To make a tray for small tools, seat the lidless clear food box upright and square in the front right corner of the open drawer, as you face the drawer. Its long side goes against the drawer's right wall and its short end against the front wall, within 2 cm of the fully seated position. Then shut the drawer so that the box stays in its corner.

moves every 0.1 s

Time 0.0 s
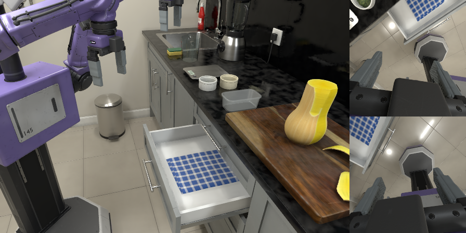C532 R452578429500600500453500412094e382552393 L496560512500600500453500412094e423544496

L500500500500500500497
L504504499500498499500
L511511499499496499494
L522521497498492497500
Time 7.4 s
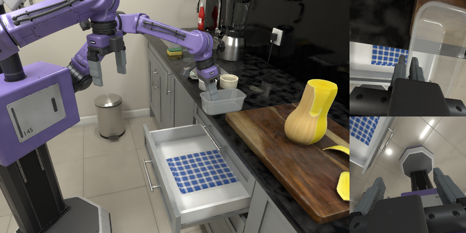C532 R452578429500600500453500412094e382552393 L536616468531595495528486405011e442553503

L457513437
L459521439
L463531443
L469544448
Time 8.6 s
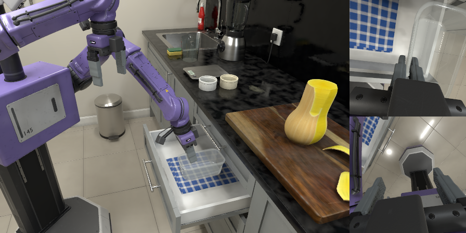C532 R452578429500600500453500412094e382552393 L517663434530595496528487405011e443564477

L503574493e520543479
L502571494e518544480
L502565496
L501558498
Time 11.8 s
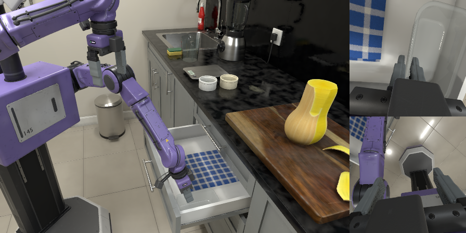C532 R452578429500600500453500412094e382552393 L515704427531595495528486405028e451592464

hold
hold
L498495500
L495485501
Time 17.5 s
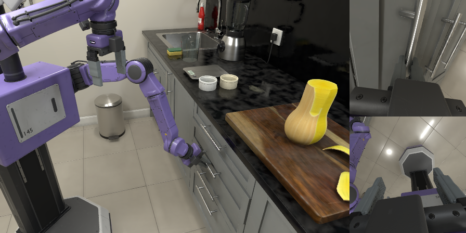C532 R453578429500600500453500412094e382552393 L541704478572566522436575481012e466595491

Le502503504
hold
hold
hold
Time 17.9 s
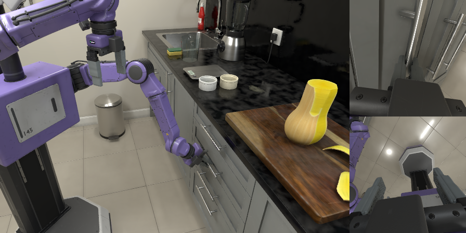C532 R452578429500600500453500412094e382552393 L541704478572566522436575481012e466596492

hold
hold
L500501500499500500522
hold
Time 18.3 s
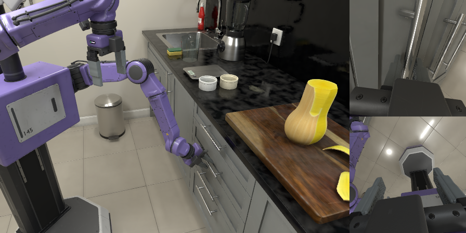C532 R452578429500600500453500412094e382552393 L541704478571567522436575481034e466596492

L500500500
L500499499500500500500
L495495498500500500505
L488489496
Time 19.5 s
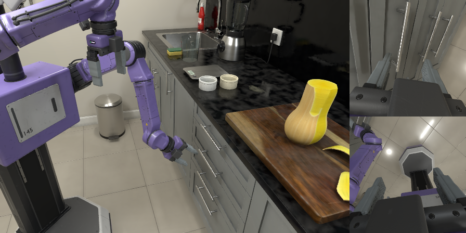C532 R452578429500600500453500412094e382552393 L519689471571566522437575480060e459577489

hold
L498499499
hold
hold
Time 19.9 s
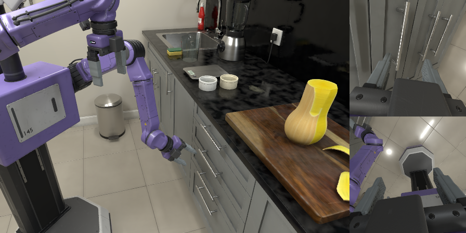C532 R452578429500600500453500412094e382552393 L518689471571566522437575481060e458577488

hold
hold
hold
hold
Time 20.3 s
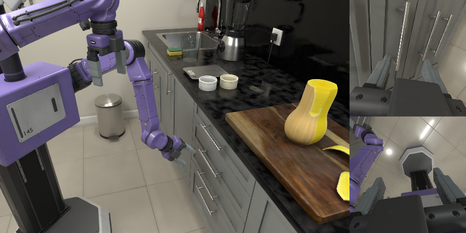C532 R452578429500600500453500412094e382552393 L518689471571566522436575481060e458577488

done
